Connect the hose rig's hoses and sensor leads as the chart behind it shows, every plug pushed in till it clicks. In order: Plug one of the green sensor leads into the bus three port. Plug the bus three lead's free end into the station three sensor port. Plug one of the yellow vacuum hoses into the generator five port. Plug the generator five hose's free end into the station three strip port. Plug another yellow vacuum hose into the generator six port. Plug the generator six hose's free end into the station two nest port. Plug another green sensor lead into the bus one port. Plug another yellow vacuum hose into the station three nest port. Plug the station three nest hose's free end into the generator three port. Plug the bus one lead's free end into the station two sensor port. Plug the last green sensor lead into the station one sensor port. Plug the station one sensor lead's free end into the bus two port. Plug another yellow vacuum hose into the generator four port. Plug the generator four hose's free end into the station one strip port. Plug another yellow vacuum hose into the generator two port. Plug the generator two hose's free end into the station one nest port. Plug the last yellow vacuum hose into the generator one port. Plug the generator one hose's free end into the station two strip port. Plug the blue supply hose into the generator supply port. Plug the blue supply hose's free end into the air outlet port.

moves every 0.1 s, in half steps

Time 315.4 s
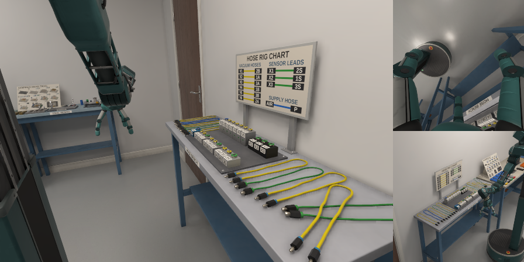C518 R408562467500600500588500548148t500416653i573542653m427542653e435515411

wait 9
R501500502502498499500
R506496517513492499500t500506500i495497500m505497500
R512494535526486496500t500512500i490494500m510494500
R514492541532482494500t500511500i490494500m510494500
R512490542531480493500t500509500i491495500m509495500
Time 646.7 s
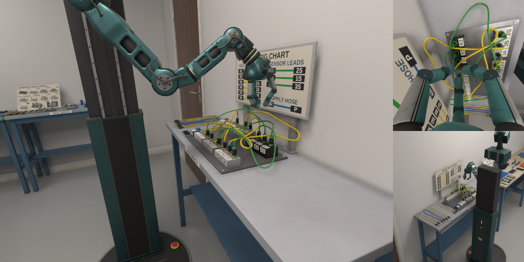C518 R556534432516598513407511536018t500482652i515509652m485509652e473511429

R495480496
hold
hold
hold
hold
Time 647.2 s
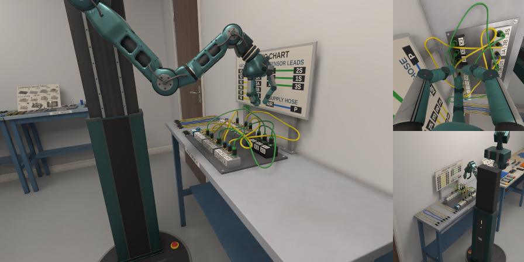C518 R556533432516598513407510536018t500483653i515509652m485509652e473511429

B497500500
R500500500 B487500501
B474500501
B461500502
B450500503
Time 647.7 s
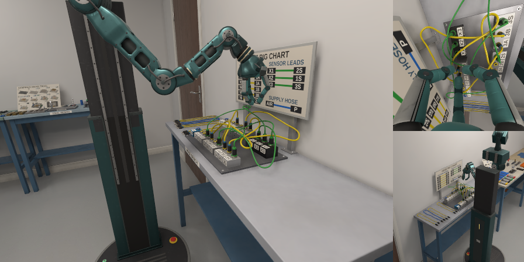C518 R553533444516598514407510536018t500482653i515509652m485509652e470511438

B442500503
B438500503
B438500504
B441500504
B447500503
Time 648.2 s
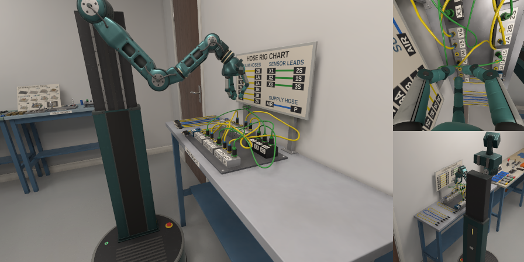C518 R542533477516598513407510535018t500483653i515509652m485509652e460511469

B456500502
B469500502
B483500501
hold
hold
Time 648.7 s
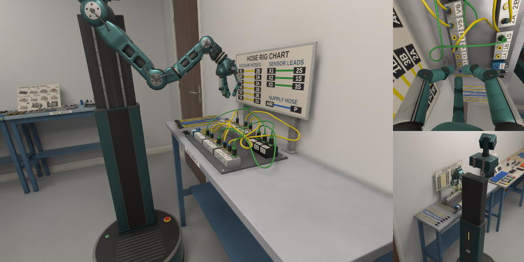C518 R538533489516598513407510534018t500483653i515509652m485509652e456511483

hold
hold
hold
hold
hold
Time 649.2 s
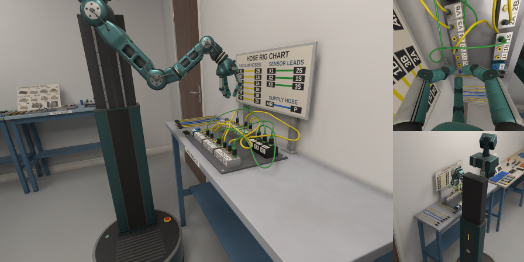C518 R538533489516598513407510534018t500483653i515509652m485509652e456511483

hold
hold
hold
hold
R499498503e504506500
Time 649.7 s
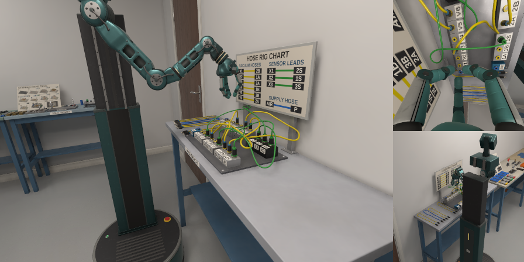C518 R538533488515598513407510534018t500483653i515509652m485509652e456511483

Re510512501
Re513518501
Re514520500
Re514520500
Re513518501
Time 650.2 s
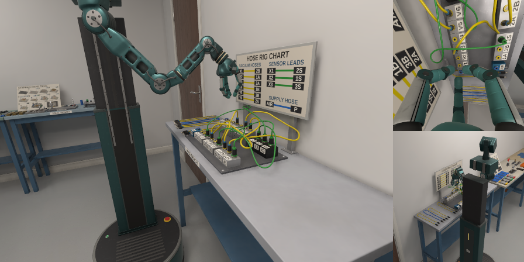C518 R538533488516598513407510535018t500483653i515509652m485509652e459516483

R498500501
Re504506500
hold
hold
hold
hold
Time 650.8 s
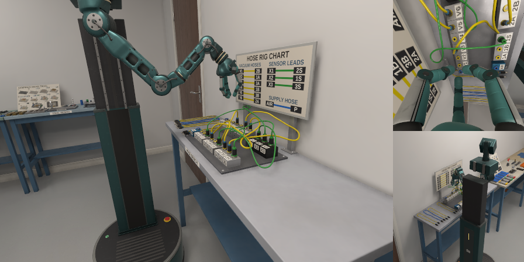C518 R538533488516598513407510534018t500483653i515509652m485509652e460517483

R478500518497502507500
R457500536493506511500
R443500552489508516500
R437500558488510522500
R434500560485510526500
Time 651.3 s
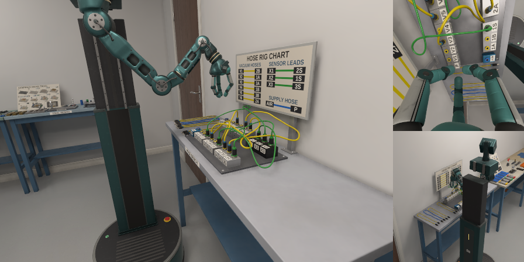C518 R527533498505600506408502539018t500483653i515509652m485509652e458518491

R434502560484510524500
R430508562483506511500
R425516565482500497500
R424530564482498494500
R431544560483498499500
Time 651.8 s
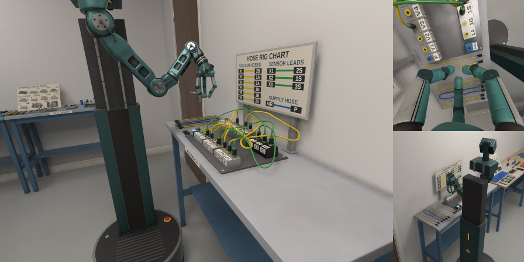C518 R508537514498600490410503543018t500483653i515509652m485509652e448522503

R442562550486498508500
R455576542490502518500
R468584532495506526500
R475584525496510531500
R481574519496514531500
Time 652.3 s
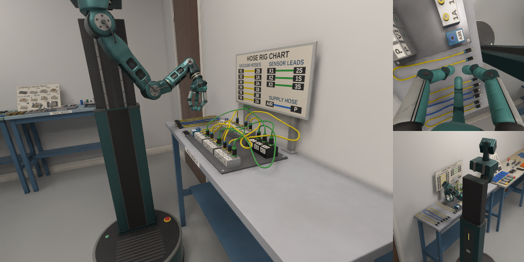C518 R496557524481596482412491546018t500483653i515509652m485509652e442525507

R486558516495516529500
R492542510494518528500
R499528506491518527500
R501518502490516525500
R501510502490516522500
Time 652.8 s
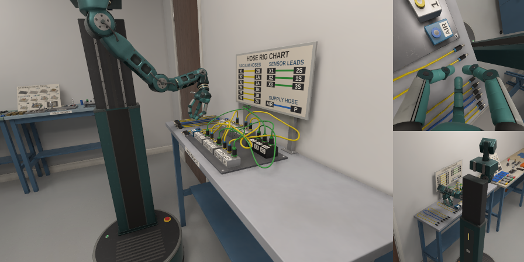C518 R493567527453586480425474560018t500483653i515509652m485509652e452516512

R500506500490514518500
R500508500491512515500
R498522501495508510500
R498534501
R500528500
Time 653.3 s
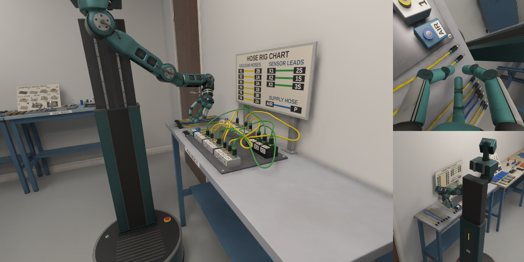C518 R493572527441578479434469569018t500483653i515509652m485509652e461505517

hold
hold
hold
R486514497
R473528491
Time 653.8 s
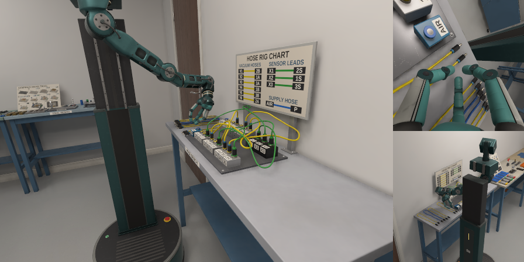C518 R492574527442579480434469569018t500483653i515509652m485509652e460506516

R464538487
R465538489
R471540492
R482536494501500497500
R492530498
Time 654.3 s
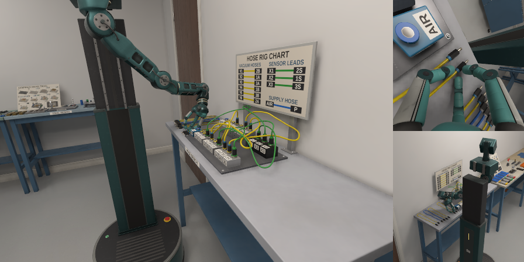C518 R484584524442579479434470569018t500483652i515509652m485509652e453514513

R497522499500500500500
R497520499t500501502i496498500m502499501
hold
Rt500499503i496498500m500500502
Rt500495502i500500499m501499501
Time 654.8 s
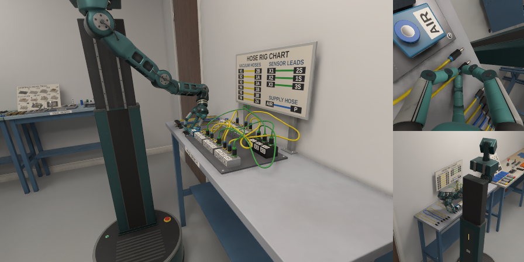C518 R485585524442579479434470569009t500490651i514508653m490506651e454513514

Rt500499501i495497498
Rt500502499i491495495m505497497
R496512500m504497498
R496502500
R496492500
R497484499
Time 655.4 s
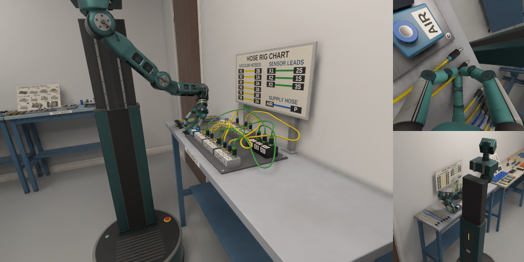C518 R484584524442579479434470569005t500489651i509505650m490506651e453514513

R497474499i495497498
R497466499
R500460500
R500456500
R500464500
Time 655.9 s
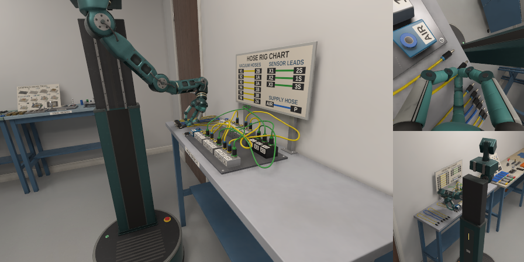C518 R484574524443579480434470569003t500489651i506504649m490506651e451517512

R500482500
hold
hold
hold
R506492499503496493500
R512484500509490487500
